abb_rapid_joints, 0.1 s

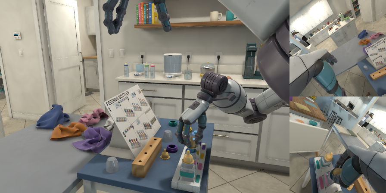R joints 58 35 -39 127 46 -85 17, 592 -45 137, 0 1 -100, 74 67 0, 22, tips 21 36 152, 30 77 155, 6 79 154. L joints 121 46 -56 104 72 -104 49, 716 213 568, 0 0 -100, -100 0 0, 119, tips 22 14 152, 30 -130 154, 6 -130 154. Torso joints 465. Base. Camera 529 785 535, 29 -93 -25, -96 -29 -2
T_ROB_R: MoveAbsJ [58.4,35.4,-39.2,127.3,45.7,-85.1,17.2], vmax, fine, tool0;
T_ROB_R: g_MoveTo 21.9;
T_ROB_R: Set_thumb [21.3,35.7,152.5];
T_ROB_R: Set_index [30.2,77.3,154.5];
T_ROB_R: Set_middle [5.6,78.6,153.9];
T_ROB_L: MoveAbsJ [120.6,46.3,-56.2,103.9,71.6,-104.4,49.0], vmax, fine, tool0;
T_ROB_L: g_MoveTo 119.0;
T_ROB_L: Set_thumb [21.6,13.5,151.9];
T_ROB_L: Set_index [29.9,-129.7,153.6];
T_ROB_L: Set_middle [5.8,-130.2,154.5];
Set_torso [465.5];
Set_base [0.0,0.0,0.0];

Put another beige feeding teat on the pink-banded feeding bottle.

T_ROB_R: MoveAbsJ [57.6,35.7,-39.1,127.3,45.4,-84.0,16.9], vmax, fine, tool0;
T_ROB_R: g_MoveTo 6.8;
T_ROB_R: Set_thumb [21.3,42.3,151.0];
T_ROB_R: Set_index [30.0,72.8,153.2];
T_ROB_R: Set_middle [5.8,76.8,153.2];
Set_base [-0.1,0.1,0.0];
